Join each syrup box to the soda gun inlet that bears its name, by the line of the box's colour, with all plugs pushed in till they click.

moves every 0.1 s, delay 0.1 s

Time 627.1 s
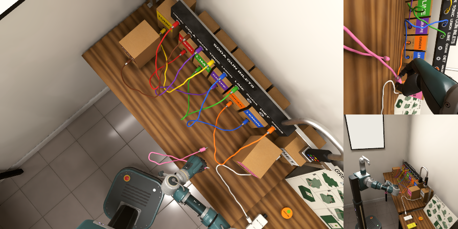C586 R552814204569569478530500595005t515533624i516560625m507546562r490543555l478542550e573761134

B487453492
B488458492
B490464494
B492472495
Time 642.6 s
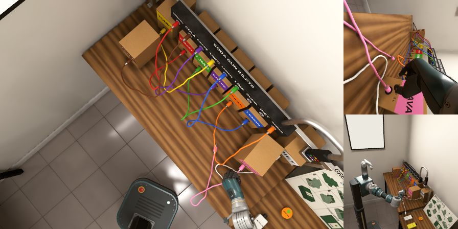C586 R584812198547571553426499567016t515525624i516569626m506544573r490541566l478539559e593744083

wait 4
R485501496500497499500i499500500
R471504494500492499500
R458512497501486499500
R455521505502482499500
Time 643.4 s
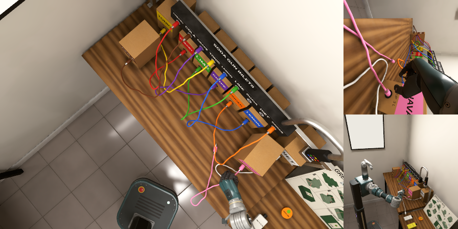C586 R579812197545570555423500563016t515525624i515569626m506544574r490541566l479539559e593745083

R462531519502480499500
R475535529501482499500
R488530529501486499500
R493521520500490499500
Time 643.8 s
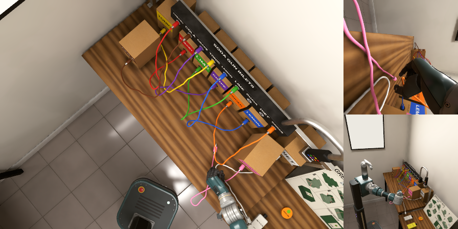C586 R564823204530569566409499542016t515525624i515569626m506544574r490541566l479539559e595744099

R496510509
R497503502500498500500
Re500504500
hold
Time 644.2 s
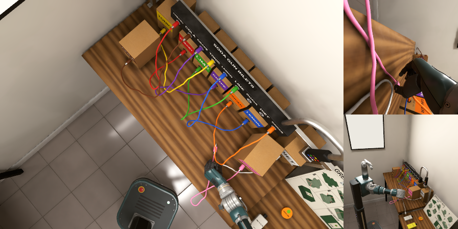C586 R563829209524568569406500533016t515525624i515569626m506544574r490541566l479539559e594739112

hold
hold
hold
hold
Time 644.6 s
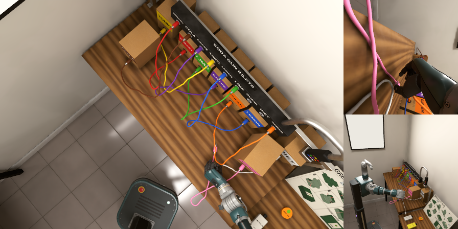C586 R563829209524569569406500533016t515525624i515569626m506544574r490541566l479539559e594740112

hold
R500502508500498500500
R502505517500496500500
R503507524499495500500e493494534
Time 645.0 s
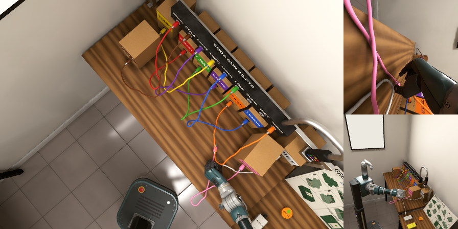C586 R563830212522568570405499530016t515525624i515569626m506544574r490541566l479539559e593738118

R503508524499496500500e492498532
R503506522499496500500e492503529
R502505520
R501504517
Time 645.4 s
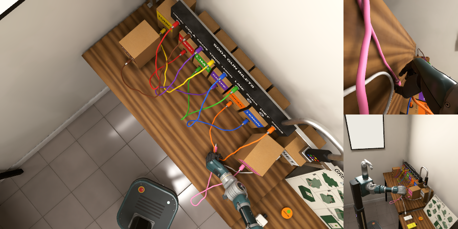C586 R564833221518570569403500525016t515525624i515569626m506544574r490541566l479539559e591738127

R500503513
R500502508e498506506
Re500506501
hold
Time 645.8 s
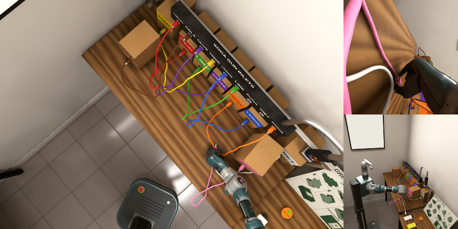C586 R565834226518570569403500525016t515525624i515569626m506544574r490541566l479539559e589739132

Re501504498
hold
hold
Rm500499501e501503499
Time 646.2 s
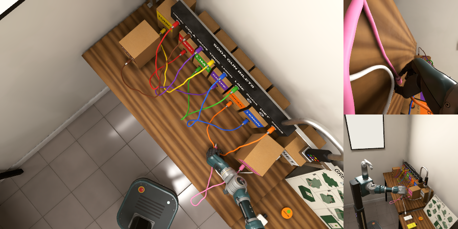C586 R565834225518570569403500525016t515525624i515569626m506544574r490541566l479539559e590741131

hold
hold
R499500500m499500500
hold
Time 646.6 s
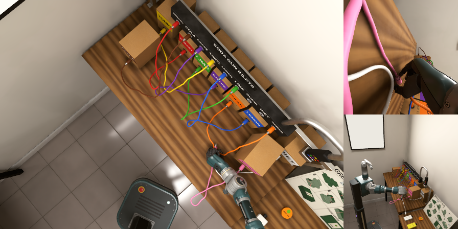C586 R565834225518570569403500525016t515525624i515569626m506543575r490541566l479539559e590741130

Rt500504501i500493500m500501500
hold
Rt500504500i501493499m500501500
Rt500506500i501493500
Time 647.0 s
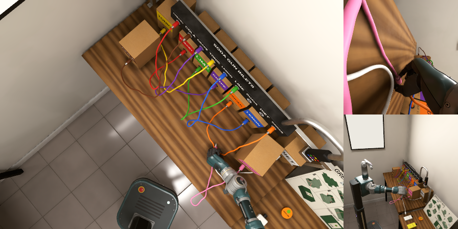C586 R565834226518570569403500525010t515528625i515563626m506543575r490541566l479539559e590741130

Ri501494500
Rt500501500i500499500
Rt501516495i502484494m500500498r500500499l500500499
Rt503530488i505471487m500500497r500500497l500500497
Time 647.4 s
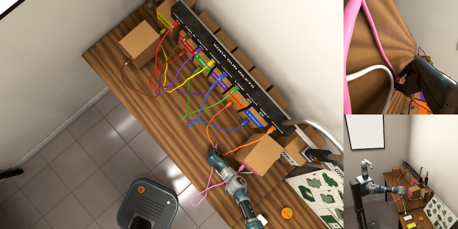C586 R565834226518570569403500525007t515530625i516560626m506544575r490541566l479539559e590741130

Rt505539482i508463480m500500497
Rm500500497r500500497l501500497
Rm500500497r500500497l501501498
Rm500500497l501501498
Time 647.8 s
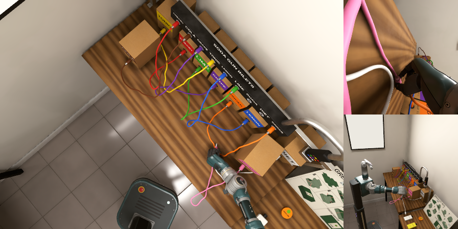C586 R565834226518570569403500525004t514532625i516558626m506544571r490541562l479539556e590741130

R497498494t504531487i506470486m500500497r500500497l500500498
R494494485t503523492i504478491m500500497l500500498
R491491476500501500500t502520494i503481493m500500497r500501497l500500498e509501472
R489490470500502500500m500500497l500501498e509504467
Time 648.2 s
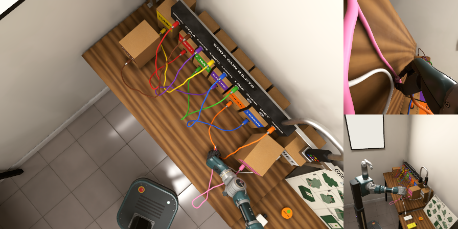C586 R564833222518570569403500525004t514532625i516558626m506544567r490541559l479540553e591741128

R488492470500503500500m500500497r500501498l500501498e507504467
R489493475500503500500e505503474
R491497483t503521493m500501498r499501499l500501499e503502482
R495498491500501500500e502501491
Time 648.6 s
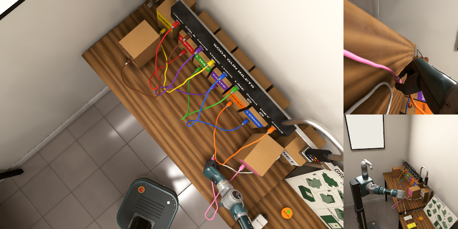C586 R560830211521570569404500529005t514532625i516558626m506545564r490542557l478541551e594742114

hold
hold
hold
hold
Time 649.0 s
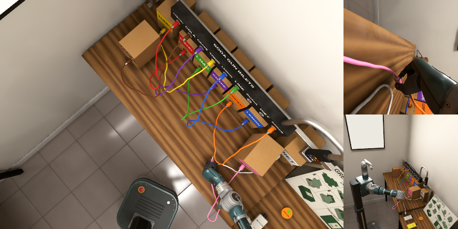C586 R560830210521570569404500530005t514532625i516559626m506546563r490542556l478542551e594742112

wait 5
R499499499
hold
hold
hold
R488494501500501500500
R478486504500502500500
R469472509500505500500
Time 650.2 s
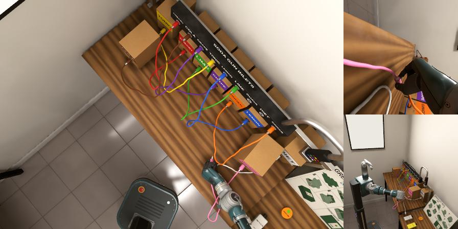C586 R557828210521570569405499530005t514532625i516559626m506546563r490542556l478542551e594743112

R469460514500509500500
R474452518500512500500
R482449521500513500500
R491447524500512500500
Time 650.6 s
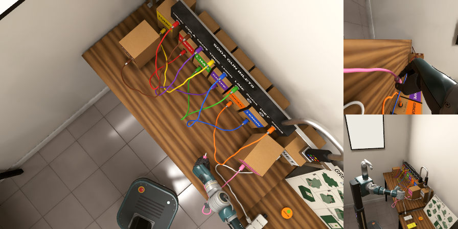C586 R547812216530570565409500543005t514532625i516559626m506546563r490542556l478542551e594743113

R496447526500511499500
R500447526500510499500
R502448526501510500500
R506449528501509500500e491470517
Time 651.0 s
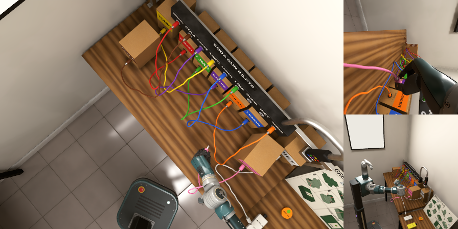C586 R547791227540570559417500556005t514532625i516559626m506546563r490542556l478542551e592734120

R508452530500509500500e488468520
R512454534500509499500e486470522
R515458536500509500500t503522492i504478491r500501499e485474522
R519462538500509500500t503524491i505476490
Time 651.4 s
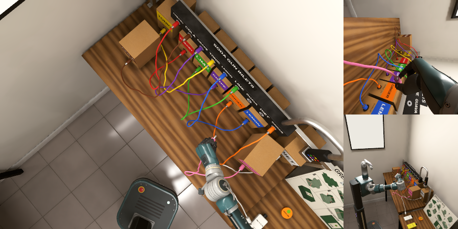C586 R552772240547570554425500566005t514532625i516559626m506546563r490542556l478542551e588721128

R523467539501509500500t503526490i505475489
R526473541501507499500t504529489i506471487
R530480542500505500500t504532486i506468484
R531488542500504500500t505536484i507465482
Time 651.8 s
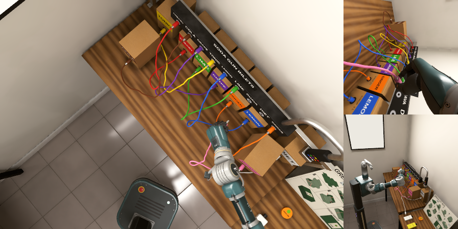C586 R563760256553570548432500574005t514532625i516558626m506546563r490543556l478542551e582715138

R531495538t506539481i508463479e486510528
R525500529e489512523
R518501519e493512516
R508500509e496508509
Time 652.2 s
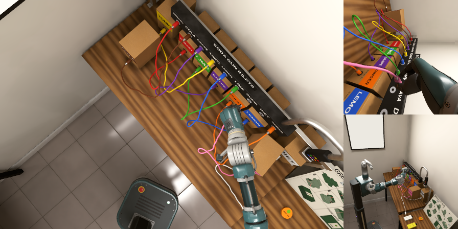C586 R575759271554570547435500576004t514532625i516558626m506545563r490543556l478542551e576718150

R502500503
hold
hold
hold
hold
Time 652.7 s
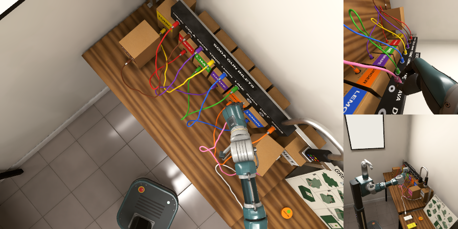C586 R577759272554570547435500576004t514532625i516558626m506545563r490543556l478542551e575719151

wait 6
R503504501499502501500
R508510503497504503500
R512516505496505505500
R513517506496505505500
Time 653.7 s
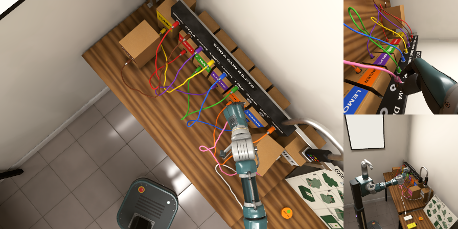C586 R579762273554572543437500578004t514532625i516558626m506545563r490543556l478542551e574722153

R511514507497504503500
R509509507498502502500
R505504506
R504501505
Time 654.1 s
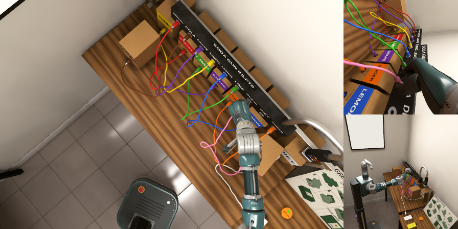C586 R584768276552576538441500581004t514532625i516558626m506545563r490543556l478542551e572726157

R503499503
R503498503
R504499503
R504500504
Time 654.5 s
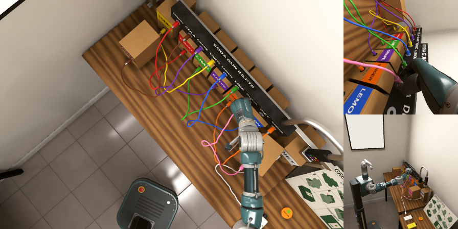C586 R585768277552577538441500580004t515532625i516558626m506545563r490543556l478542551e571727159

R503501503
R504502504
hold
R504501503
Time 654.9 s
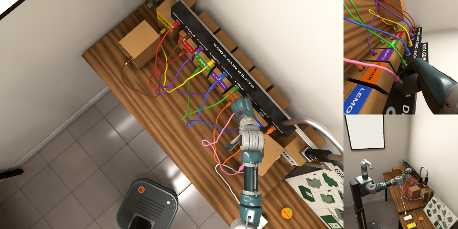C586 R586768278552577538441500580005t517532625i516557626m506545563r490543556l478542551e570729160

R504501502
R504500502
hold
Rt502539481
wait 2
R501499499501500499500
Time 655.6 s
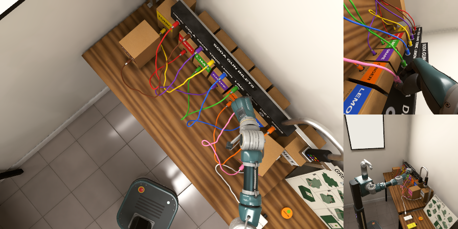C586 R586768278552577538440500580005t517532625i516557626m506545563r490543556l478542551e569729161

R498499497501499499500
R498499497
hold
R500498500
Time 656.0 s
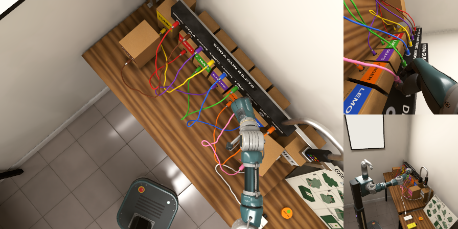C586 R586768277552576539440500580004t515532625i516557626m506545563r490543556l478542551e571728159

R502499501
R502498502500500500500
R503498503
hold
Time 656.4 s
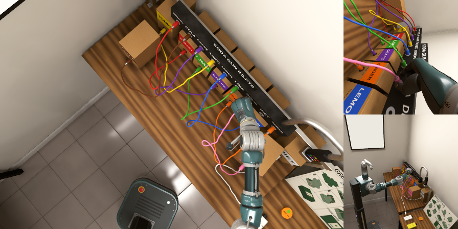C586 R586767277552576539440500580004t516532625i516557626m506545563r490543556l478542551e571728159

R504499502
Rt501539481
hold
hold
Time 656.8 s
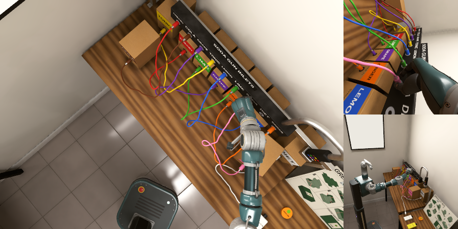C586 R586767278551577539439500580005t516532625i516557626m506545563r490543556l478542551e570729160

R499499500t499521493i503480492
R496499499t501500500i500499500
R495500498t500499500i500501500e502495497
R494499496t500499500i500502500
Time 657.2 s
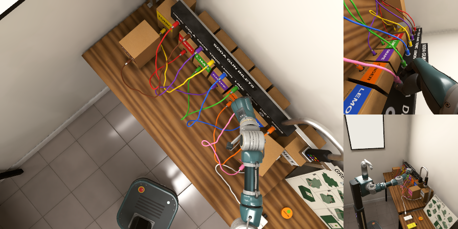C586 R586768278551577539440500580007t516529626i516558626m506545563r490543556l478542551e570729160

R489501488t500500499i500502499
R484502482t501499499i500503499
R487502484t500496499i499507500m500498503r500499504l500499503
Rt499498499m500499504
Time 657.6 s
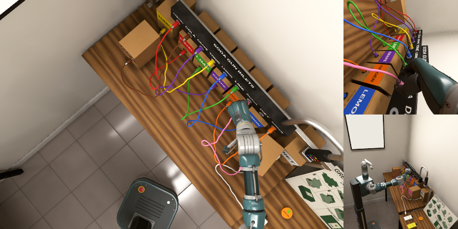C586 R582768273552576539440500580010t516528625i516561625m506545563r490543556l478542551e574725155

Rt499500500m500499507r500498507l501498506
R498501500t500502500i500501500m500500504l500499503
Rt500502500r500501503l500500503
R498499498m500500502r500500502l500500502
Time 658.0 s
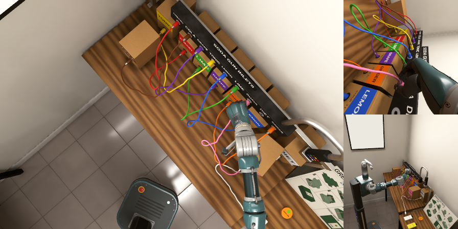C586 R582769273551576539439500580013t515527624i515566626m506544569r490541563l478540557e575725154

Rr500500502
Rm500500502r500499503
Rm500500502r500499501l501500501
Rm500500502r500499501
Rm500500502
R498499499502498497500t499505500i500494500m500500502l500499501
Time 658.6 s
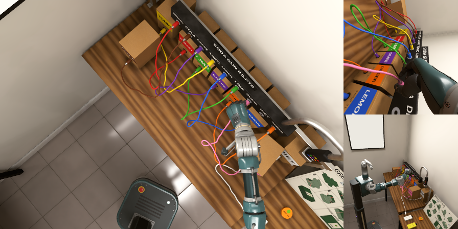C586 R582769272552576539440500580012t515528624i515566626m506543572r490540566l479540559e575724154

R498499498505494494500
R499500497506493493500i501493500
R499500497504496496500t500504500
Rt501505499i501493498
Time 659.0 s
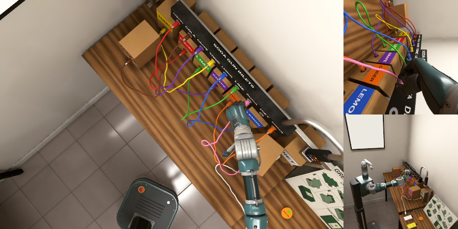C586 R582769272554570547434500575004t515532624i516560626m506543574r490540566l478539560e577725151

Rt502516495i503483493m500500498r500501498l501501498
Rt503524490i505474488m500500497r500500497
Rt502517494i503482493m500500497r500500497l501501497
R499499500m500500497r500500497
